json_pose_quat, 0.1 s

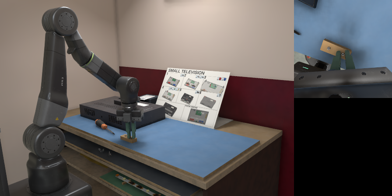R 421 -74 40, 0 0 -100, 49 -87 0, 11. Base. Camera -351 -972 482, 68 70 -23, 71 -71 -4
{"arm": {"position": [0.421, -0.074, 0.040], "rotation": [0.001, 0.967, 0.255, 0.002], "gripper": 0.011}, "base": [0.000, 0.000, 0.000]}

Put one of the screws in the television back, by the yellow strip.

{"arm": {"gripper": 0.000}}
